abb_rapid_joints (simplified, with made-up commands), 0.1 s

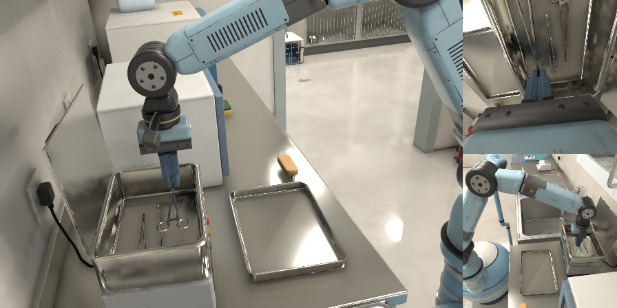R joints -83 26 -3 87 1 67 85, 261 671 195, 0 0 -100, 8 100 0, 3. Camera -457 665 623, 87 -14 -48, -20 -98 -7
MoveAbsJ [-83.3,25.6,-2.6,87.2,1.1,67.1,85.0], v10, fine, tool0;
g_MoveTo 3.5;

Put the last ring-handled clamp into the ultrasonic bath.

MoveAbsJ [-83.1,27.1,-2.3,90.2,1.2,62.4,84.9], v300, fine, tool0;
g_MoveTo 0.3;
